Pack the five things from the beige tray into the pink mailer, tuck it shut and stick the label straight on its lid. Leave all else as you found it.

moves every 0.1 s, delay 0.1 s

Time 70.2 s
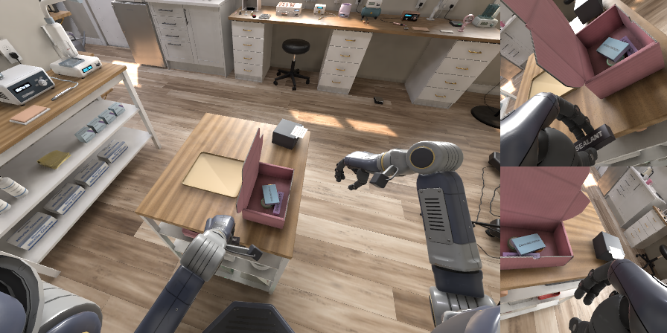C550 R574628340500600500449500586024t515527624i524566626m506567625r490540566l479539560e598618256 L489656307500600501491501400015t515468624i524438626m507438625r490458556l478458551e438632227 E504550

L550484513499496500500
L540488529500495500500
L530493542500496500500
L523497552499497499500
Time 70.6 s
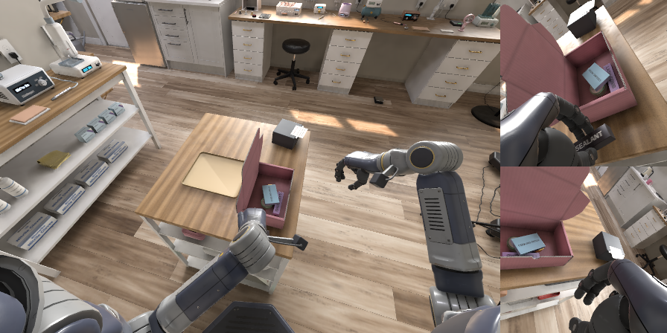C550 R573628340500600500449500586024t515527624i524566626m506567625r490540566l479539560e598618255 L508651315499600501498501400015t515468624i524438626m507438625r490458556l478458551e448635256 E504550

L519498558500497499500
L517499560500496499500
L516500559500496499500
L514502553501497499500
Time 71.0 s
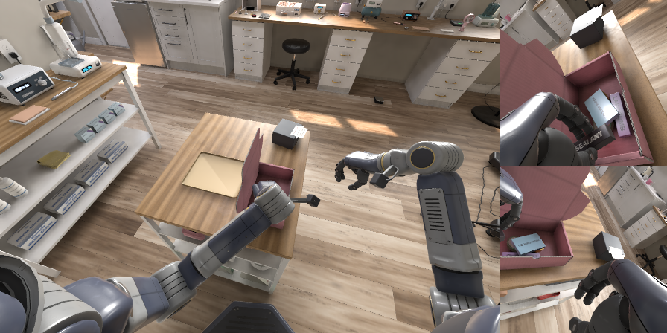C550 R573628340500600500449500586024t515527624i524566626m506567625r490540566l479539560e598618255 L517650340499600499504499400015t515468624i524438626m507438625r490458556l478458551e458628276 E504550

L512504544501498499500i498508498r500499499
L507506528
L503507514501499499500
L500506504
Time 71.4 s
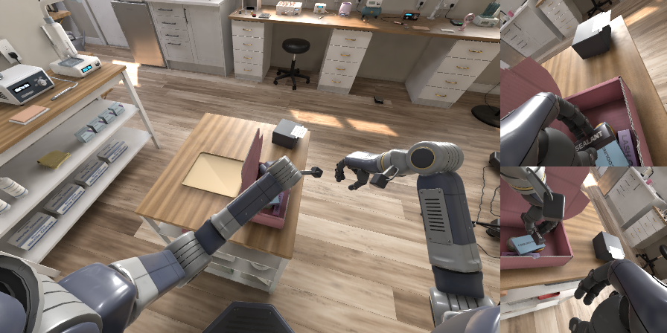C550 R573628340500600500449500586024t515527624i524566626m506567625r490540566l479539560e597618255 L522652356500600499507500400015t515468624i523438626m507438625r490457556l478458551e463623284 E504550

hold
hold
hold
L499505500
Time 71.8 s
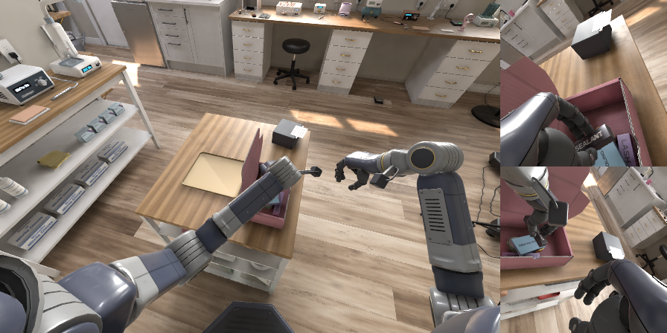C550 R573628340500600500449500586024t515527624i524566626m506567625r490540566l479539560e598618255 L522653357500600500507500400015t515468624i523439626m507438625r490457556l478458551e463623284 E504550

L499511499
L499518499
L499522499
L499519499
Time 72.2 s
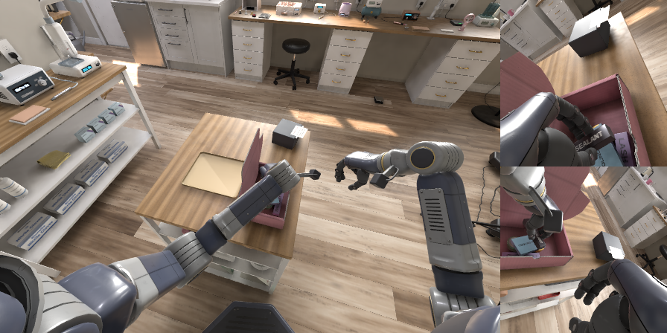C550 R573628340500600500449500586024t515527624i524566626m506567625r490540566l479539560e598618255 L523658357500600500507500400015t515468624i523439626m507438625r490457556l478458551e463624283 E504550

L499513499
L499508499
L499505499t501490497i499506498m500504498
Lt500496499i500502499m500502499
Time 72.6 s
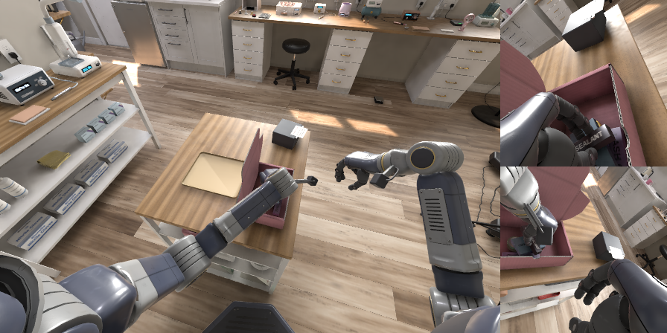C550 R573628340500600500449500586024t515527624i524566626m506567625r490540566l479539560e598618255 L522665357500600500507500400015t515468624i523439626m507438625r490457556l478458551e462625282 E504550

Lt500501500i500499500m500499500
Lt500502500i500498500m500498500
Lt500503500i500497500m500497500
Lt500504500i500496500m500496500
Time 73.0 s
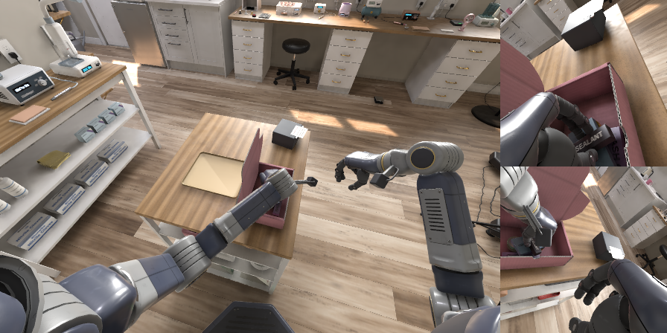C550 R573628340500600500449500586024t515527624i524566626m506567625r490540566l479539560e598618255 L523665357500600500507500400020t515471624i523437626m507436625r490457556l478458551e462625282 E504550

Li500495500r500502504l500502504
Lm500498500r500501503l500501503
Lr500502506l501502505
Lr500501504l500500503
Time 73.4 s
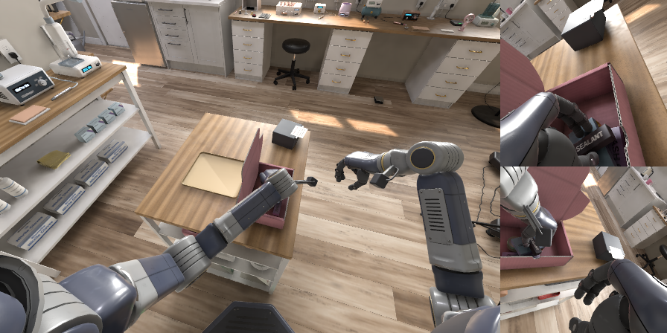C550 R573628340500600500449500586024t515527624i524566626m506567625r490540566l479539560e598618255 L523665357500600500507500400027t515474624i523431626m507432625r490459559l478459554e462625282 E504550

Ll500500503
Lr500500502l500500502
Lm500499500r500500502
Lr500500502l501500501
Lr500500502l501500501
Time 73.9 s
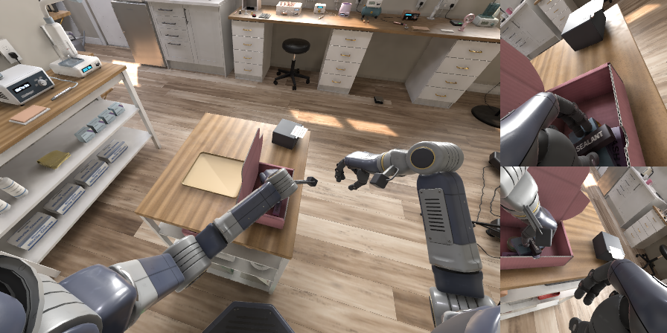C550 R573628340500600500449500586024t515527624i524566626m506567625r490540566l479539560e598618255 L523665357500600500507500400028t515474624i523431626m507431625r490460565l479460558e462625282 E504550

L499499499i500501500r500500502
L499494499l500501501
L499488499
L498480498
L498473496t500499500i500502500e499496507
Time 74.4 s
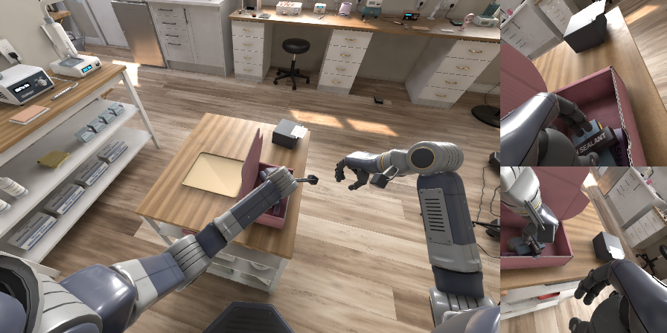C550 R573628340500600500449500586024t515527624i524566626m506567625r490540566l479539560e598618255 L522661357500600500507500400028t515474624i523432626m507431625r490460566l479461559e462624282 E504550

L497470490t500495499i500504499m499502499r500500499
L496471482t500498500i500501500m500502500r499500500
L495476474
L495481470r500500501
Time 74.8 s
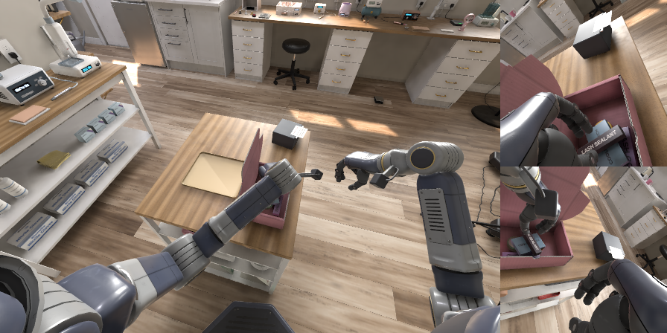C550 R573628340500600500449500586024t515527624i524566626m506567625r490540566l479539560e598618255 L521649350500600501507501400023t515472624i523434626m507433625r490460566l478461559e461625282 E504550

L495488475t500501500
L496492484
L498496492
hold
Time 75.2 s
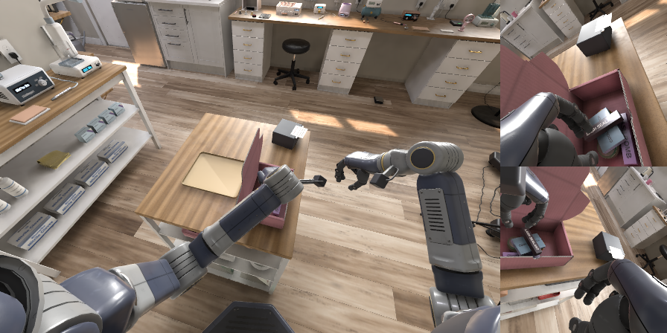C550 R573628340500600500449500586024t515527624i524566626m506567625r490540566l479539560e598618255 L520645343500600501507501400024t515473624i523434626m507433625r490460566l478461559e460627279 E504550

L499500499
hold
hold
B498494504
B495483512
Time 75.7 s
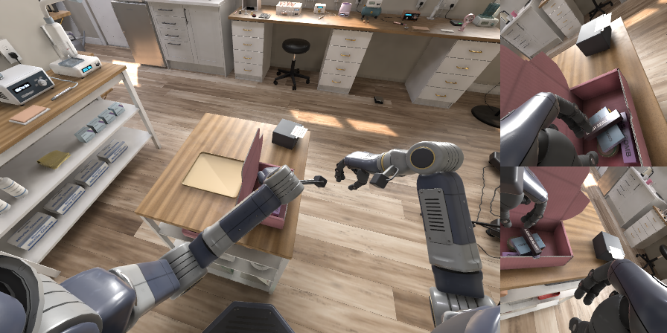C550 R573628340500600500449500586024t515527624i524566626m506567625r490540566l479539560e598618255 L520645343500600500507500400024t515473624i523434626m507433625r490460566l478461559e461627278 E504550

B491470521
B488460528
B486452533
B485447537
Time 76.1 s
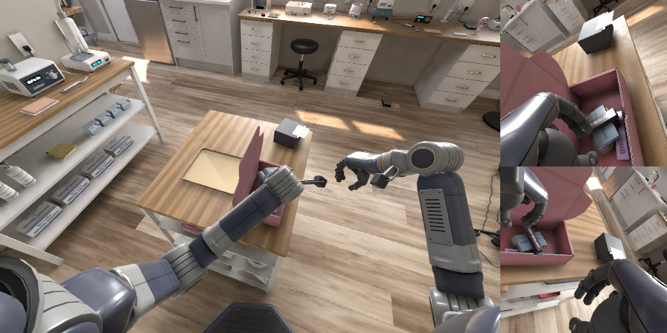C550 R574628340500600500449500586024t515527624i524566626m506567625r490540566l479539560e601618255 L520645342500600500507500400024t515473624i523434626m507433625r490460566l478461559e463627277 E504550

B485444539
B485444539
B486447537
B487453534
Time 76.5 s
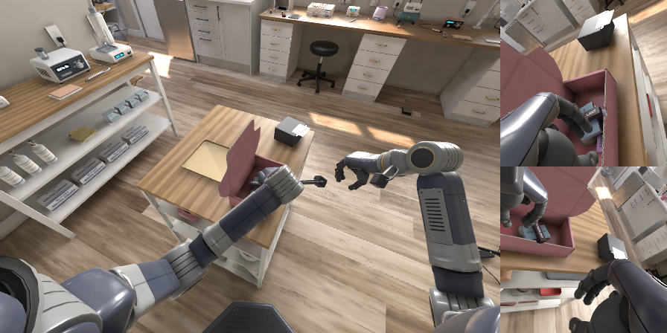C550 R573628340500600500449500586024t515527624i524566626m506567625r490540566l479539560e600618256 L520645343500600500507500400024t515473624i523434626m507433625r490460566l478461559e462627278 E504550

B489461528
B491471521
B494482512
B498493505
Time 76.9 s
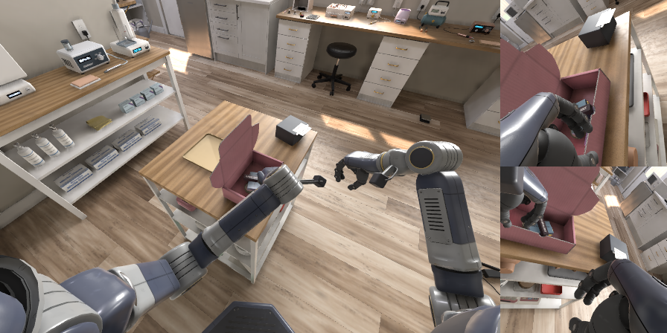C550 R572628340500600500449500586024t515527624i524566626m506567625r490540566l479539560e596618256 L519645343500600500507500400024t515473624i523434626m507433625r490460566l478461559e459627279 E504550

B501496505
B502491510
B503484517
B505478523
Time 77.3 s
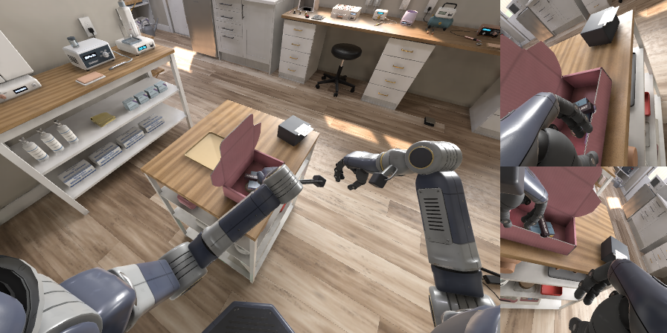C550 R574628340501600500449501586024t515527624i524566626m506567625r490540566l479539560e600618256 L520645343501600500507500400024t515473624i523434626m507433625r490460566l478461559e463627278 E504550

B506472529
B507466535
B508462541
B510457547
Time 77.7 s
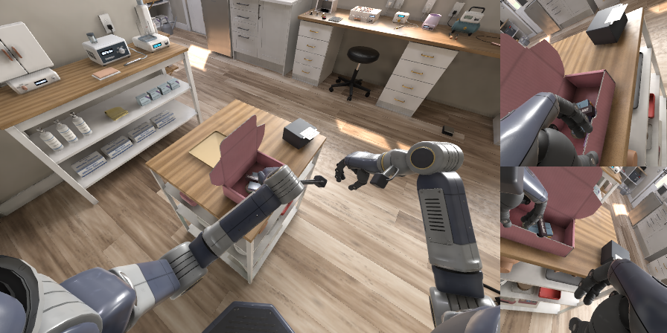C550 R574628340500600500449500586024t515527624i524566626m506567625r490540566l479539560e599618257 L520645343500600500507500400024t515473624i523434626m507433625r490460566l478461559e462627279 E504550

B511453551
B512449555
B513446559
B514442562
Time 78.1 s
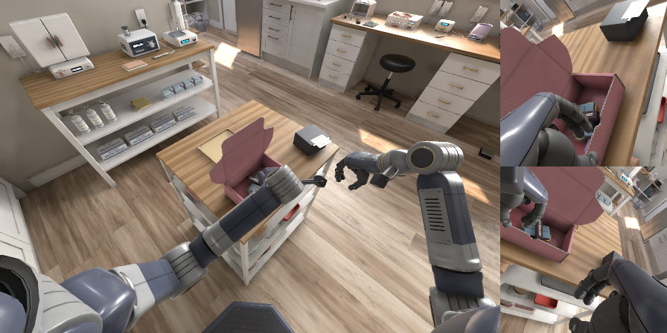C550 R574628340500600500449500586024t515527624i524566626m506567625r490540566l479539560e598618255 L520645343500600500507500400024t515473624i523434626m507433625r490460566l478461559e461627279 E504550

B515440565
B515438567
B516437568
B516436569
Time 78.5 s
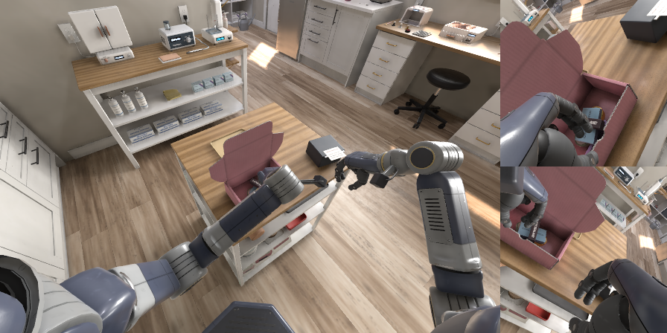C550 R573628340500600500449500586024t515527624i524566626m506567625r490540566l479539560e598618256 L520645343500600500507500400024t515473624i523434626m507433625r490460566l478461559e460627279 E504550

B516436570
B516437569
B516438568
B515439566
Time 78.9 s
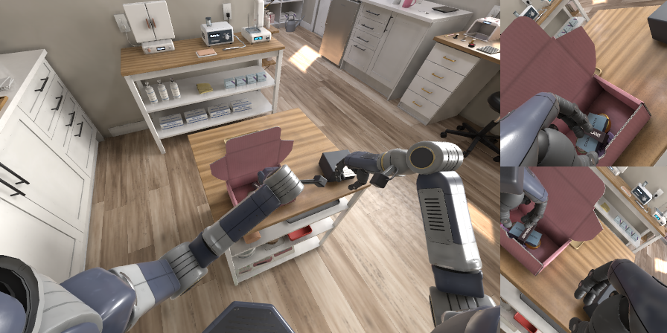C550 R573628340500600500449500586024t515527624i524566626m506567625r490540566l479539560e597618256 L520645343500600500507500400024t515473624i523434626m507433625r490460566l478461559e460627279 E504550

B514441564
B513443561
B513447558
B512451553
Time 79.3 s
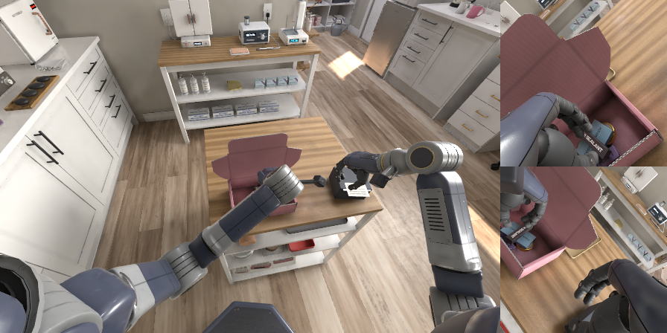C550 R573628340500600500449500586024t515527624i524566626m506567625r490540566l479539560e597618255 L520645343500600500507500400024t515473624i523434626m507433625r490460566l478461559e460627279 E504550

B510455549
B509459544
B508464539
B507469533
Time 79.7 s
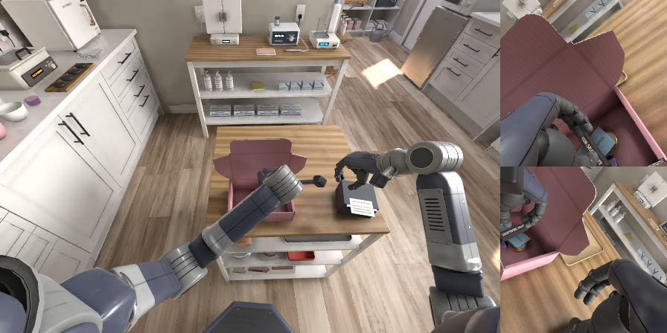C550 R573628340500600500449500586024t515527624i524566626m506567625r490540566l479539560e597618255 L519645343500600500507500400024t515473624i523434626m507433625r490460566l478461559e459627279 E504550

B505474527
B504480521
B502487515
B501493508
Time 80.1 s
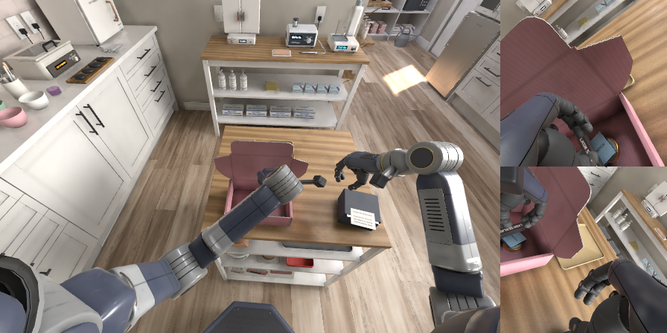C550 R573628340500600500449500586024t515527624i524566626m506567625r490540566l479539560e597618256 L519645343500600500507500400024t515473624i523434626m507433625r490460566l478461559e459627278 E504550

hold
hold
hold
hold
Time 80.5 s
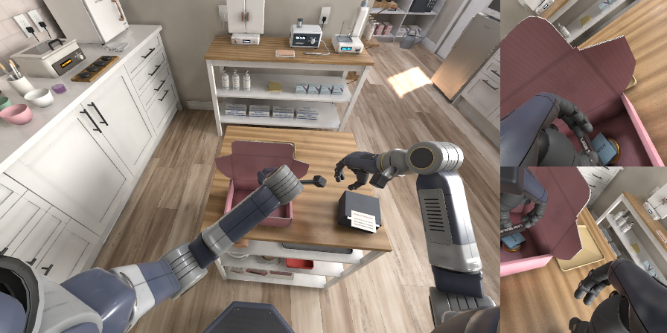C550 R573628340500600500449500586024t515527624i524566626m506567625r490540566l479539560e598618255 L520645343500600500507500400024t515473624i523434626m507433625r490460566l478461559e460627279 E504550

hold
L492499500500500499500
R498499499 L481498501500501497500
R494496500501502500500 L465497503500501494500
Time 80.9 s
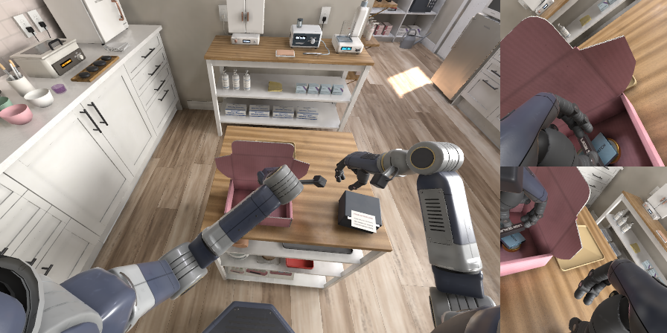C550 R573628340500600500449500586024t515527624i524566626m506567625r490540566l479539560e597618255 L517645343501600500507500400024t515473624i523434626m507433625r490460566l478461559e457628277 E504550

R490492501502504500500 L453497504500502491500
R481484503504510501500 L447497505500502490500
R471477506506515502500 L445496505500502491500
R465471509508519502500 L445496505500502491500
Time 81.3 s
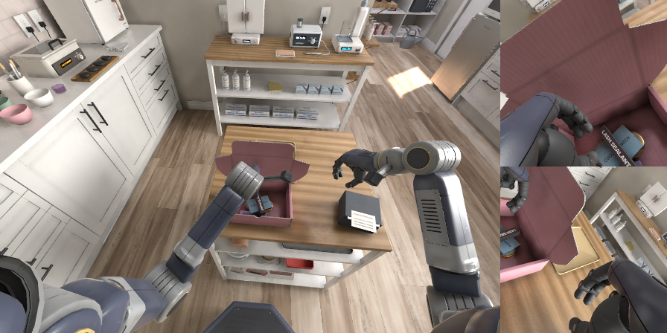C550 R568623342499600504459496591024t515527624i524566626m506567625r490540566l479539560e596619258 L499644345514599500504499400024t515473624i523434626m507433625r490460566l478461559e448633265 E504550

R461468510509522502500 L446497506500502490500
R458467510510523502500 L445497507500502489500
R457467511510522502500 L445496508500503489500
R456472513508519502500e485482546 L450495513500504485500
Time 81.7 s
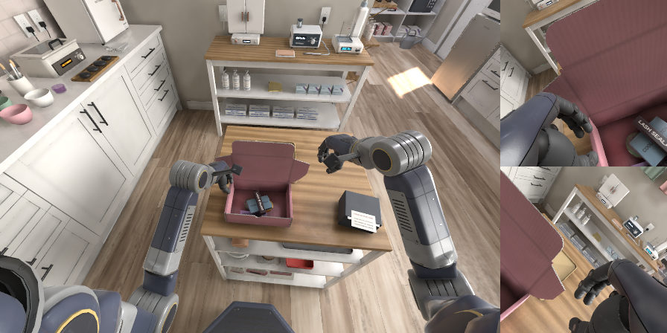C550 R551609347500598518490482598024t515527624i524566626m506567625r490540566l479539560e591616272 L475642349529596499501499400024t515473624i523434626m507433625r490460566l478461559e445634258 E504550

R456479515506515502500e480479546 L457494520500504481500
R456488519504509501500e476481540 L468493527500505478500
R455495522502504500500e473483534 L480492531500505478500
R456499523e472484529 L495491531500503485500
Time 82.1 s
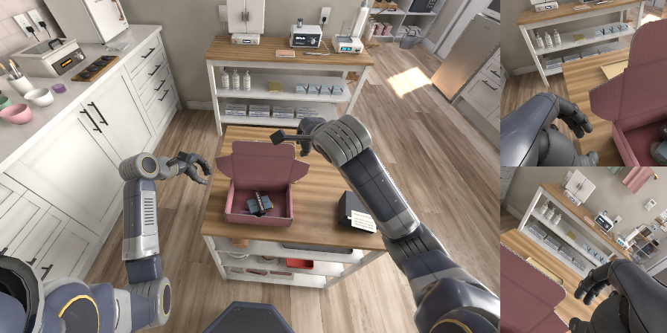C550 R532602355502597525508475596024t515527624i524566626m506567625r490540566l479539560e581607290 L460639358555583495493499400024t515473624i523434626m507433625r490460566l478461559e441631269 E504550

R459501522e473486524 L506492528500501493500
R470501515e479490517 L510495519
R482500509e487494510 L508497510501500499500
R492499503
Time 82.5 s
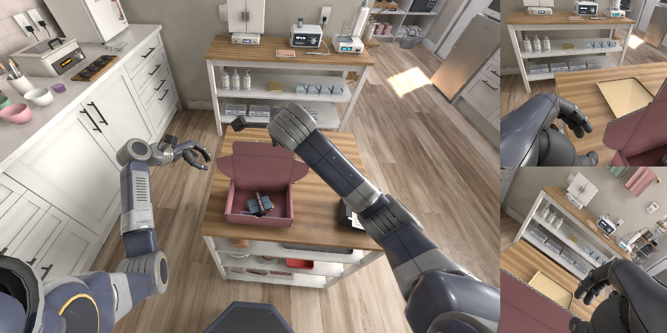C550 R517602363503597525509475596024t515527624i524566626m506567625r490540566l479539560e572602297 L462636369564577494491499400024t515473624i523434626m507433625r490460566l478461559e440628276 E504550

hold
hold
hold
hold
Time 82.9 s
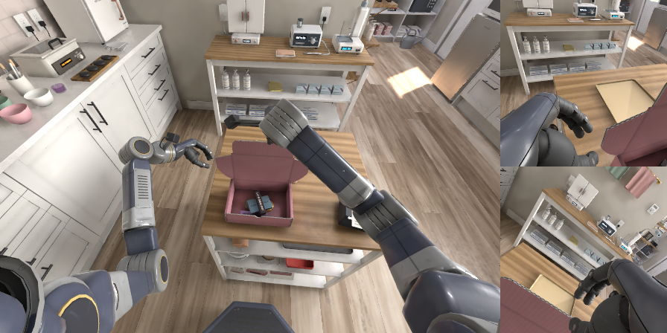C550 R515602364503597526509474596024t515527624i524566626m506567625r490540566l479539560e571602298 L462636370564577494491500400024t515473624i523434626m507433625r490460566l478461559e440628277 E504550

hold
L501500499
R501499498
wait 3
R500502499t500501500i500499500m500499500
R500505499
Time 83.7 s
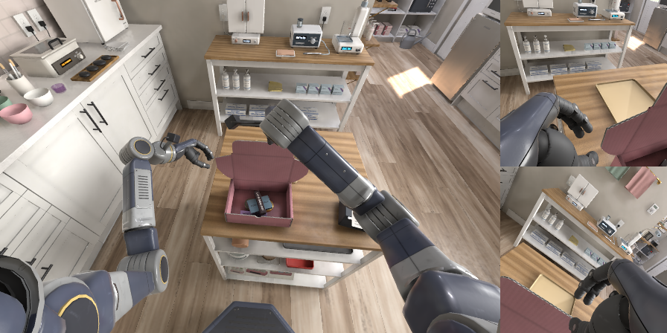C550 R515602364503597526509474596024t515527624i524566626m506567625r490540566l479539560e571602298 L463636370564577494491500400024t515473624i523434626m507433625r490460566l478461559e440628276 E504550

R501511500501500500500
R501517500
R500520499
R500521498
